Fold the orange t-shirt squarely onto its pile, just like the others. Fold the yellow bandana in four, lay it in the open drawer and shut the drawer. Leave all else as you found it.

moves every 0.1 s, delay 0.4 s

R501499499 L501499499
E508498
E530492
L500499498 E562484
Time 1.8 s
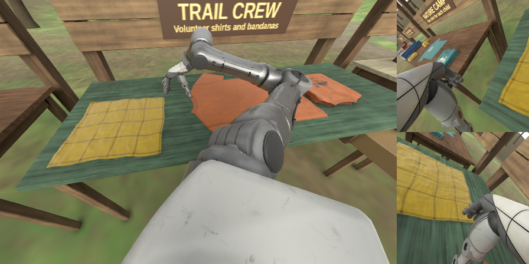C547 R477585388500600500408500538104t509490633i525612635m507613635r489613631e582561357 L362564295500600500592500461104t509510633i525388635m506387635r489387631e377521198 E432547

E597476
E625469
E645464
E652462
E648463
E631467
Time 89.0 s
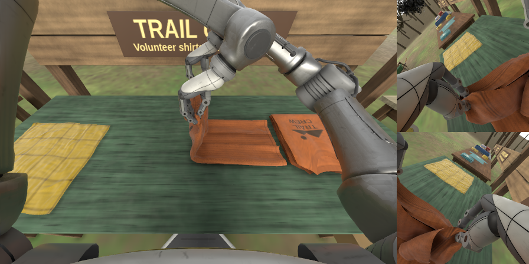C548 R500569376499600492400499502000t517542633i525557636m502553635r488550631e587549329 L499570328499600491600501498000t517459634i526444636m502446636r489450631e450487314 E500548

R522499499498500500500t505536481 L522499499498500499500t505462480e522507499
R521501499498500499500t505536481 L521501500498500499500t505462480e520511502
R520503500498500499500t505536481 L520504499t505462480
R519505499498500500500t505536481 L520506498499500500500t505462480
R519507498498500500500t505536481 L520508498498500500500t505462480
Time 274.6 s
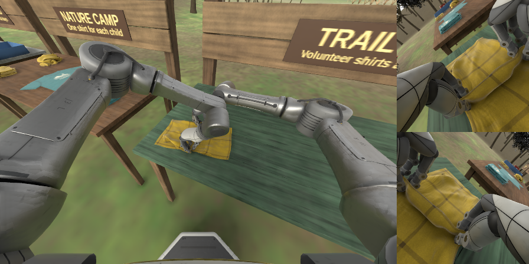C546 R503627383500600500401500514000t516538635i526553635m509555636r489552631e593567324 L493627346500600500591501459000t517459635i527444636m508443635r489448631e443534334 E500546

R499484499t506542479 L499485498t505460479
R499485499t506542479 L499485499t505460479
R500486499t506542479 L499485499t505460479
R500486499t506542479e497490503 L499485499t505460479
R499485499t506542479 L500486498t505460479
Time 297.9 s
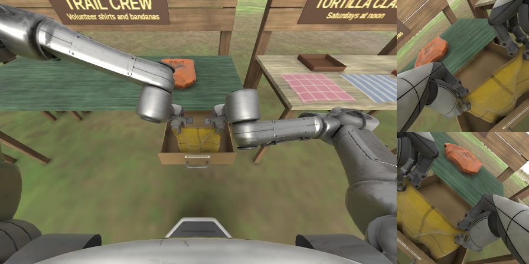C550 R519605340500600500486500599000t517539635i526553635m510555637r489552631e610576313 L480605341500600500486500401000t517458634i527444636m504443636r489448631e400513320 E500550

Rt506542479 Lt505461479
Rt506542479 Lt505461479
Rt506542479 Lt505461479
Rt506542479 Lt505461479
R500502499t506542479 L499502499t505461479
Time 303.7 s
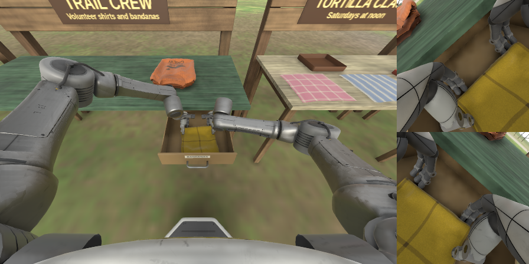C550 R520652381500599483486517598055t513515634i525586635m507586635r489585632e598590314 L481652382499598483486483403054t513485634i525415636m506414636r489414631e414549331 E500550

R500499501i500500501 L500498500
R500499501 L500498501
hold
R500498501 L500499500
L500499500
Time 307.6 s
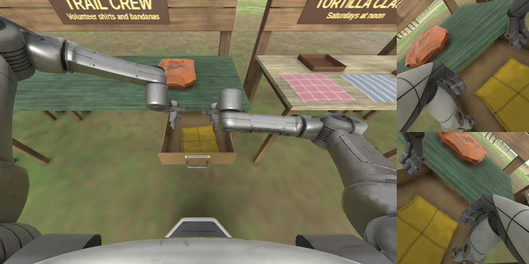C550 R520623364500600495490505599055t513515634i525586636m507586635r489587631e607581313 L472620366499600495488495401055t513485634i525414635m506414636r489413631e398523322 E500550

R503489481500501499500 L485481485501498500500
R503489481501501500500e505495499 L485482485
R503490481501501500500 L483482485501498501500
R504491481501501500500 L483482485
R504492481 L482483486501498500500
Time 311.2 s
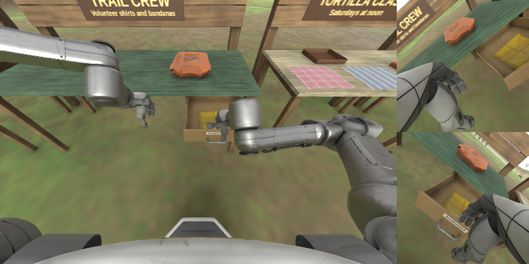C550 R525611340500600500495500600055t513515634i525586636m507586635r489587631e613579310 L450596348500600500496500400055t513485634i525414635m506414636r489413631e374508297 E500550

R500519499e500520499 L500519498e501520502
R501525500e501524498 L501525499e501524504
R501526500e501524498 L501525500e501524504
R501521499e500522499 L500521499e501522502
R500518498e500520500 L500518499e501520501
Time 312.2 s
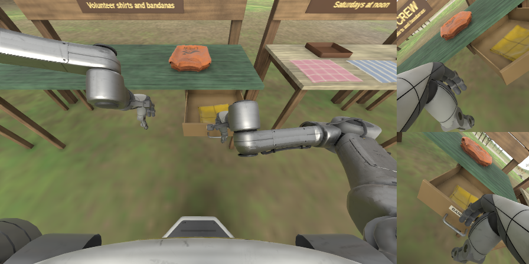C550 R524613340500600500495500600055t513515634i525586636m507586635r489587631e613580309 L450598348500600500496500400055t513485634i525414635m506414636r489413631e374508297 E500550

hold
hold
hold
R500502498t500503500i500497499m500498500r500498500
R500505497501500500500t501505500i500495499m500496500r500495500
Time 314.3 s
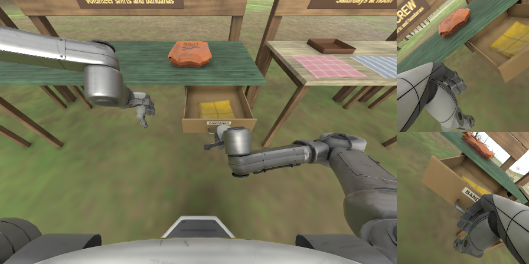C550 R524630338500600508498492600022t515531634i525569635m507570635r489567631e612593303 L450596348500600500496500400055t513485634i525414635m506414636r489413631e374508297 E500550

R501514502504501500500t501504500i500496500m500496500
R501513502503501500500m500496500e500505496
R500509502503501500500t501503500e499503498
R500506502t500507498i500495498e500502499
R500503500t500500501i501500500
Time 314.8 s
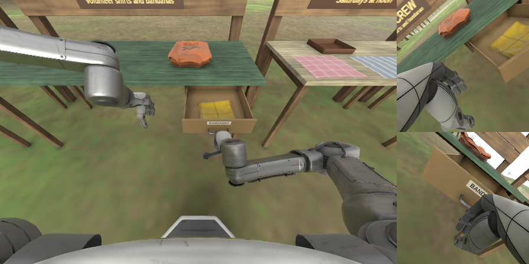C550 R524640339500599517500483599009t516537634i525561635m507563635r489560631e612600298 L450596348500600500496500400055t513485634i525414635m506414636r489413631e374508297 E500550

R500501499501500500500t499500500i500499500
Rt500508497i499496499m500497499
Rt500500501i500501500m500500501
R501499500t500498501
R501499504m500501501
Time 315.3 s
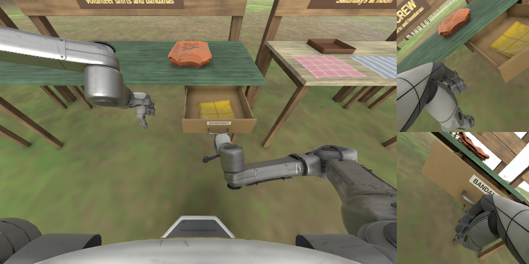C550 R524643340501598520501480598000t517543633i525557634m507560635r489560631e612601298 L450597348500600500496500400055t513485634i525414635m506414636r489413631e374508297 E500550

R500499507
R500499509
R500499509
R500499510
R501499510
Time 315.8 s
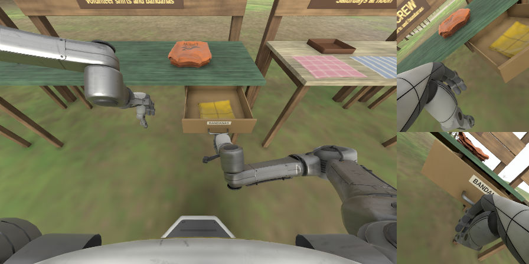C550 R524643341501598521501479598002t517542634i525559635m507560636r489560631e612601298 L450596348500600500496500400055t513485634i525414635m506414636r489413631e374508297 E500550

R501499509
R501499510e500494505
R500500512m500507501
R501500512m500509502
R501500508m500510502
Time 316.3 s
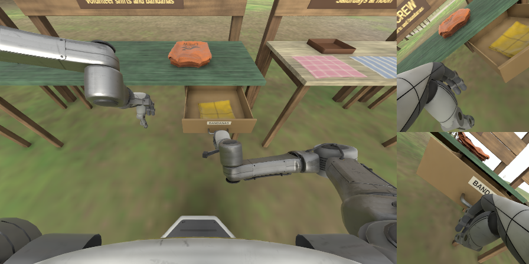C550 R524643346501598521501479598000t517541634i525560635m506555634r489560631e612600299 L450596348500600500496500400055t513485634i525414635m506414636r489413631e374508297 E500550

Rm500511503
R501499502m500511503
hold
Rm501510503
R501498504m501510503
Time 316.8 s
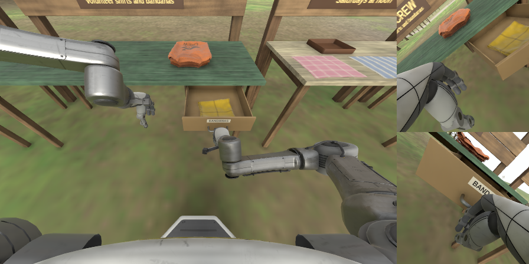C550 R524643350501598522501478598000t517541634i525560635m506555633r489560631e611599301 L450596348500600500496500400055t513485634i525414635m506414636r489413631e374508297 E500550

R501498507m501510503
R501498511
R501498514m500510503
R501498516m500509503
R501498518
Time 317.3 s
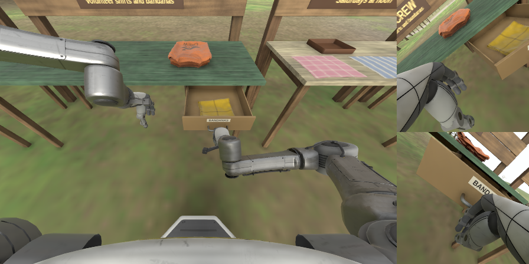C550 R524644351501598521501479598002t517541634i525560635m507559635r489560631e611599301 L450596348500600500496500400055t513485634i525414635m506414636r489413631e374508297 E500550

R501498519e498491507
R501498518e498491507
R501498518m500507501e498492507
R501498519
R501498519m500507501
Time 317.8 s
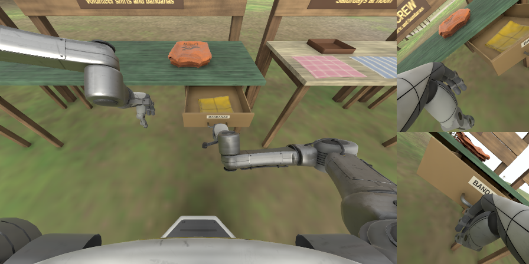C550 R524644358501598521501479598003t517541634i525560635m507561636r489560631e610597303 L450596348500600500496500400055t513485634i525414635m506414636r489413631e374508297 E500550

R501498519m500507501
R501498519
R501498519
R501498518
R502498518
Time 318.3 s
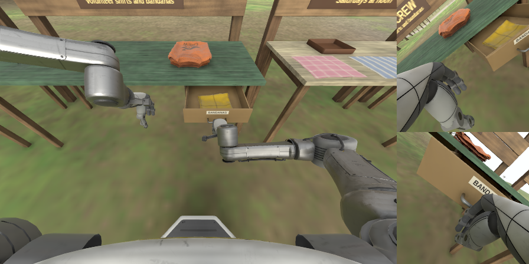C550 R524644366501598521501479598002t517541634i525560635m506560635r489560631e609595305 L450596348500600500496500400055t513485634i525414635m506414636r489413631e374508297 E500550

R502498519e496492507
R502498519m501507502e496491508
R501498519m501508502
R501498518m501508503
R501498518
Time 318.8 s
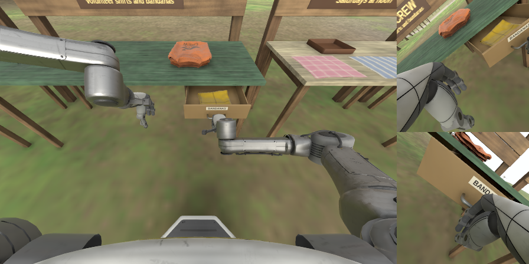C550 R524644375501598521501479598002t517541634i525560635m506560635r489560631e607593308 L450596348500600500496500400055t513485634i525414635m506414636r489413631e374508297 E500550

R501498518
R501498519
R501498519m500506501
R501498519
R501498518m500505501
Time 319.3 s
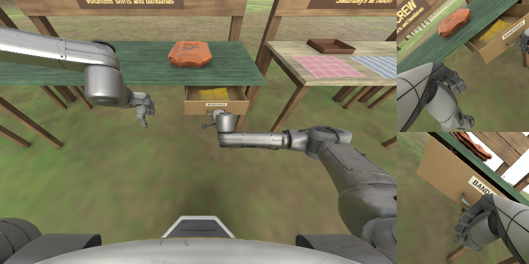C550 R525644384501598521501479598003t517541634i525560635m507561636r489560631e605591310 L450596348500600500496500400055t513485634i525414635m506414636r489413631e374508297 E500550

R501498518e493493508
R501498518
R501498519
R501498518
R501498518
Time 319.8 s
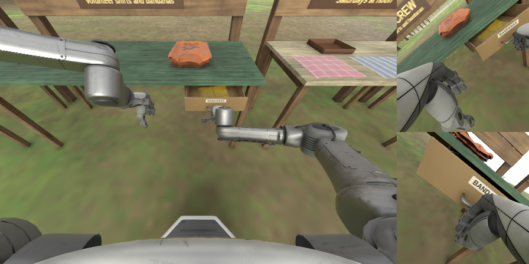C550 R525644391501598521501479598002t517541634i525560635m507560636r489560631e602590312 L450596348500600500496500400055t513485634i525414635m506414636r489413631e374508297 E500550

R501498519
R501498519
R501498518
R501498516m500507501
R501498515e492494506
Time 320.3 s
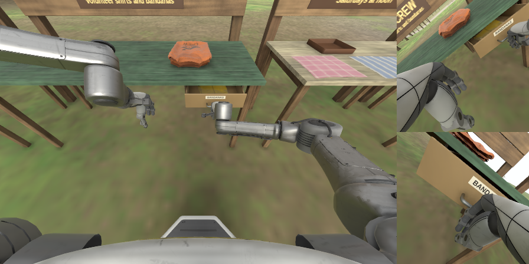C550 R525643400501598521501479598002t517541634i525560635m507559635r489560631e599588315 L450596348500600500496500400055t513485634i525414635m506414636r489413631e374508297 E500550

R501498512e492494506
R502498509m500508502
hold
Rm500509503
hold
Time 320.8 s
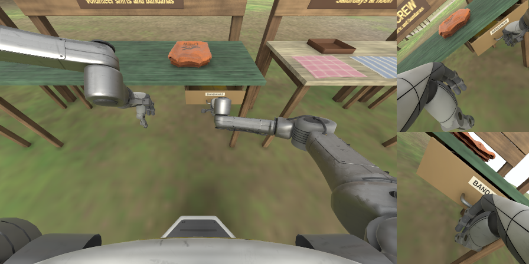C550 R525644408501598521501479598001t517541634i525560635m506558634r489560631e595587318 L450596348500600500496500400055t513485634i525414635m506414636r489413631e374508297 E500550

hold
R502498503m500509502
R502498505
R502498507
R502498509
R502498510
R502498511
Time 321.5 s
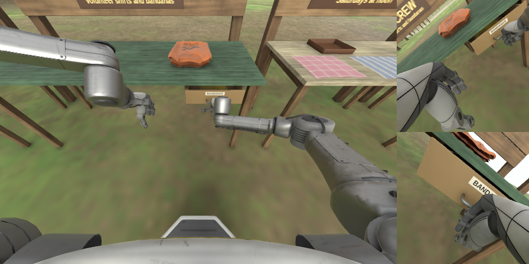C550 R525644409501598522501478598002t517541634i525560635m506560635r489560631e594587318 L450596348500600500496500400055t513485634i525414635m506414636r489413631e374508297 E500550

R502498512
R502498512m501507502
R502498512
R502498512
R501498511
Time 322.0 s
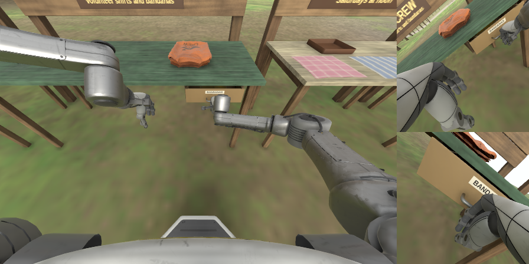C550 R525644413501598521501479598002t517541634i525560635m506561635r489560631e592586319 L450596348500600500496500400055t513485634i525414635m506414636r489413631e374508297 E500550

R501498510
R501498508m500506501
R501498506
hold
hold
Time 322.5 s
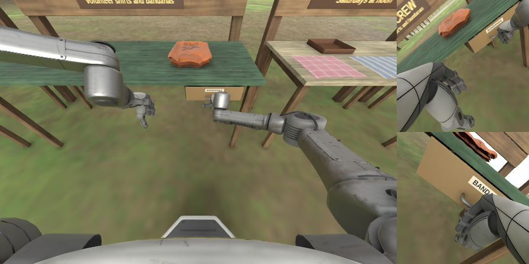C550 R525644418501598522501478598003t517541634i525560635m507561636r489560631e588586321 L450596348500600500496500400055t513485634i525414635m506414636r489413631e374508297 E500550

Rm500506501
hold
R501498502m500506502
R501498504
R502498506
R502498505
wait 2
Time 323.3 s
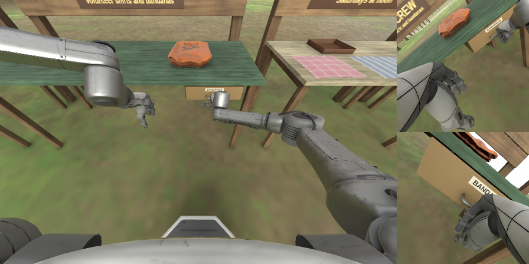C550 R525644420501598522502478598002t517541634i525560635m506560635r489560631e587586321 L450596348500600500496500400055t513485634i525414635m506414636r489413631e374508297 E500550

R501498504
R501498506
hold
hold
hold
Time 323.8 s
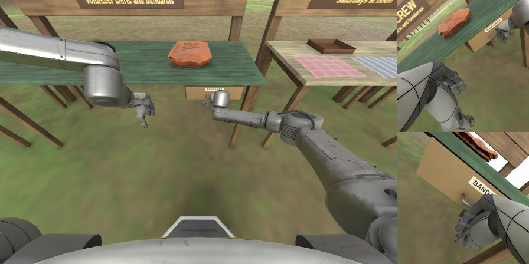C550 R525644421501598522501478598002t517541634i525560635m506560635r489560631e586586322 L450596348500600500496500400055t513485634i525414635m506414636r489413631e374508297 E500550

R502498504
R502498506e494494504
hold
R502498503
hold
hold
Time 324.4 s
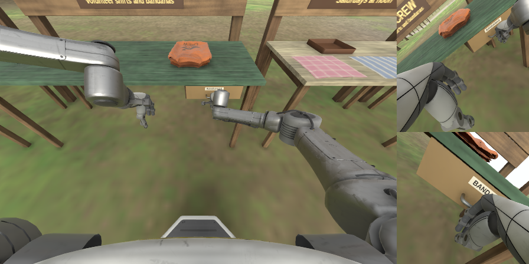C550 R525644423501598522501478598002t517541634i525560635m506560635r489560631e585585322 L450596348500600500496500400055t513485634i525414635m506414636r489413631e374508297 E500550

R502498504
R502498506
R502498506m501509502
Rm501512503
R502499504m501514503
Rm501515504
Rm501517504
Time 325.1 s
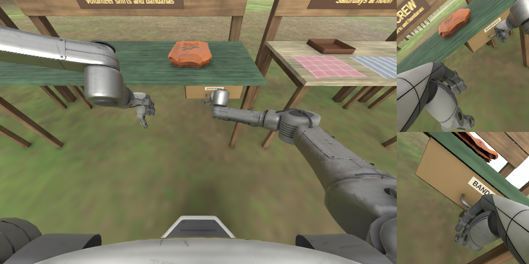C550 R525644424501598522501478597000t517541634i525560635m506555634r489560631e584585323 L450596348500600500496500400055t513485634i525414635m506414636r489413631e374508297 E500550

R502499506m501518505
R502499508m501519505
R502499508m501521505
R502499508m501523505
Rm501524505
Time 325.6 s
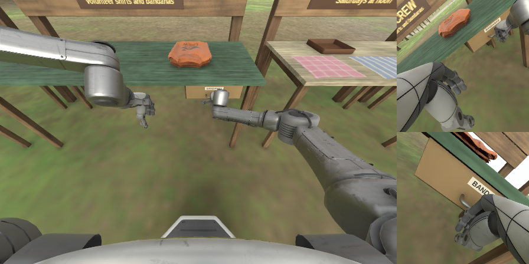C550 R525644425500597523502477597000t517541634i525560635m506554633r489560631e584585323 L450596348500600500496500400055t513485634i525414635m506414636r489413631e374508297 E500550

Rm501526506
Rm501528506
R502498505m501529506
R503498501m501530506
R503497497m502529506
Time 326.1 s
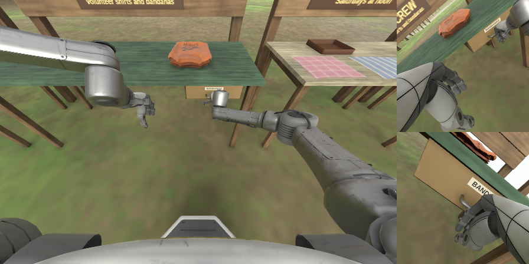C550 R525644425500597525502475597000t517541634i525560635m506553633r489560631e583586323 L450596348500600500496500400055t513485634i525414635m506414636r489413631e374508298 E500550

R503496493
R502495488
R501494483m500513501
R500496480m499500500
R501498479m499485498e511499497
R500499481m499481497e510499497
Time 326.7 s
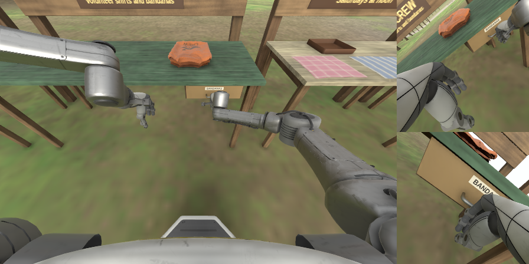C550 R525645422500597523502477597007t517541634i525560635m507570638r489560631e586586321 L450597348500600500496500400055t513485634i525414635m506414636r489413631e374508297 E500550

R501499484m500484496
R500499487
R501499491m500496499
R501499495
hold
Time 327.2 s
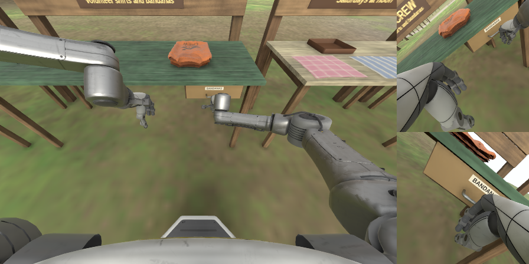C550 R525643412501598521501479598005t517541634i525560635m507566637r489560631e593586319 L450596347500600500496500400055t513485634i525414635m506414636r489413631e374508296 E500550

R500499499
hold
Rt500498500i500503500m500502500r500503500 Lt500501500i500499500m500498500r500499500
R501498496t499494500i500506500m500506500r500506500 Lt499504500i500495500m500495500r500495500
R502496493499500500500t499491500i500509500m500509500r500509500 Lt499507500i500492500m500492500r500492500
R504495489t498490500i500510500m500510500r500510500 Lt498510500i500490500m500490500r500490500
R505493486498500500500t498489500i500511500m500511500r500511500 Lt498511499i500489500m500489500r500489500
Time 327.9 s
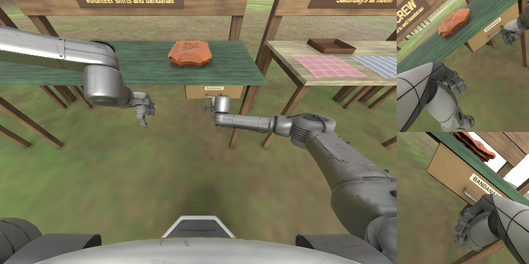C550 R525643409501598521501479598002t517541634i525560635m507560635r489560631e594586318 L450596348500600500496500400055t513485634i525414635m506414636r489413631e374508296 E500550

R507492482t498489500i500511501m500511500r500511500 L500499499t498511499i500489500m500489500r500489500
R507490480498500500500t498489500i500511501m500511500r500511500 Lt498511500i500490500m500489500r500489500
R508490480497499500500t498489500i500511500m500511500r500511500e515491496 Lt498510500i500491500m500490500r500490500
R508489481497499500500t498489500i500511500m500511500r500511500e515489496 Lt499507499i500496500m500492499r500492500
R508489481497500500500t498489500i500511500m500511500r500511500e513491496 Li500496499r500496500
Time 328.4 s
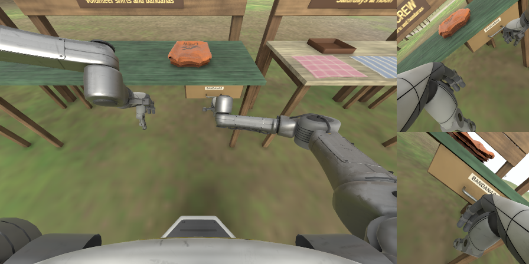C550 R527641404501598519501481598030t515528634i525574635m507574635r489575631e599585316 L450596348500600500496500400081t511497634i525400635m506400636r489400632e374508296 E500550

R507489480t498489500i500510500m500510500r500510500e513493495 Lm500498500
R508488481498500500500t498489499i500510499m500510500r500510500
R509488482497499500500t498489499i500510500m500511500r500510500
R509488483497499500500t498489499i500511500m500511500r500511500
R509488483497500500500t498490500i500511500m500511500r500510500
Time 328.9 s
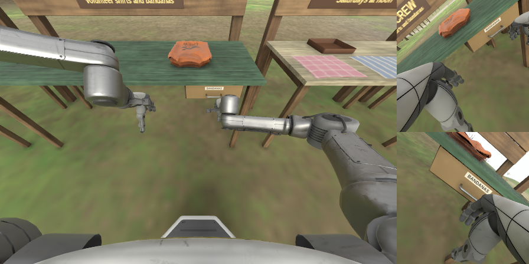C550 R530636395500599516501484599062t512512634i525590636m507590635r489591631e605582314 L449596348500600500496500400104t509510633i525390635m506387635r489387632e374508296 E500550

R509488483t499492499i499505500m500509500r500509500
R509487484498500500500i500504499
R509487484498500500500
R509486484498500500500t500499500
R510486484498500500500
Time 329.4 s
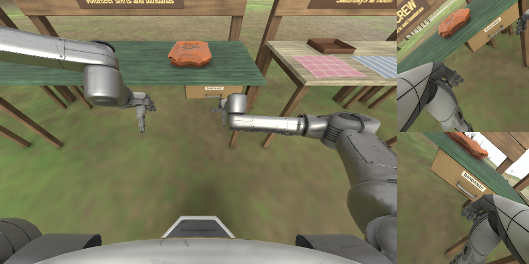C550 R535630385500599511500489599101t509492634i525610635m507609635r488610632e614577310 L449596348500600500496500400104t509510633i525387635m506387635r489387632e374508296 E500550

R510486484498500500500
R510486485498500500500e512486494
R510486485
R510485485498500500500
R510485485
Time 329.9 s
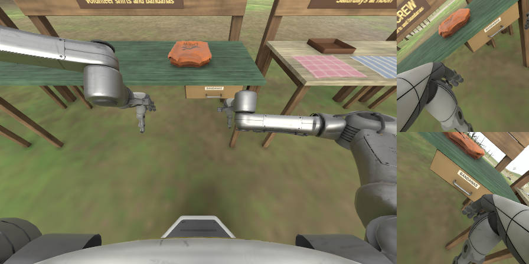C550 R540623377500600508500492600104t509490633i525613635m507613635r488613632e621572306 L449596348500600500496500400104t509510633i525387635m506387635r489387632e374508296 E500550

R510485486498500500500
R511485486
R511484486498500499500
R511484486
R511483487498500500500
